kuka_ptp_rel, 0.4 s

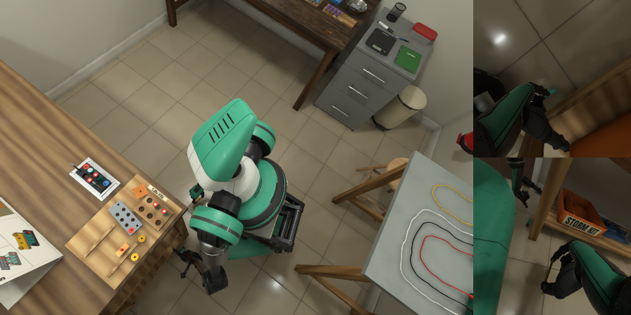R joints 32 23 -62 67 -114 19 132, 320 -11 179, -17 10 -98, 47 88 1, 30, tips 15 16 125, 15 77 125, 7 45 63, -10 43 56, -22 42 51. L joints 4 35 -36 65 140 11 75, 290 338 149, 85 -13 -51, 49 -17 85, 72, tips 15 12 123, 15 -105 124, 6 -44 74, -10 -40 66, -21 -39 60. Torso joints 13. Base. Camera 156 332 1798, 2 -41 -91, -92 -37 14

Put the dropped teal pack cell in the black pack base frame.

R: PTP_REL {A1 2.66, A2 -6.39, A3 -0.80, A4 -7.24, A5 3.92, A6 0.35, A7 0.51}
R: GRIP(14.2)
L: PTP_REL {A1 -0.04, A2 0.07, A3 -0.01, A4 0.13, A5 0.03, A6 0.06, A7 0.00}
